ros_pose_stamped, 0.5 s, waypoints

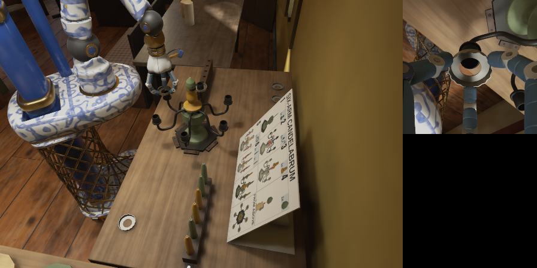R 285 -175 945, 0 -2 -100, -33 -94 2, 47, tips 0 -31 146, 27 16 146, -27 16 146. Base. Camera 111 -998 1551, 24 64 -72, 91 -40 -5
pose: {position: {x: 0.2845, y: -0.1748, z: 0.9451}, orientation: {x: 0.985, y: -0.170, z: 0.001, w: 0.009}}
gripper: {position: 0.0468}
thumb: {thumb_x: 0.0000, thumb_y: -0.0307, thumb_z: 0.1461}
index: {index_x: 0.0275, index_y: 0.0159, index_z: 0.1458}
middle: {middle_x: -0.0273, middle_y: 0.0161, middle_z: 0.1461}
base: {forward: 0.0000, left: 0.0000, turn_left: 0.000}

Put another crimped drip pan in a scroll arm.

pose: {position: {x: 0.2891, y: -0.1730, z: 0.9323}, orientation: {x: 0.985, y: -0.170, z: 0.004, w: 0.009}}
gripper: {position: 0.0319}
thumb: {thumb_x: 0.0000, thumb_y: -0.0199, thumb_z: 0.1428}
index: {index_x: 0.0141, index_y: 0.0083, index_z: 0.1414}
middle: {middle_x: -0.0139, middle_y: 0.0086, middle_z: 0.1411}
base: {forward: -0.0001, left: 0.0000, turn_left: 0.000}
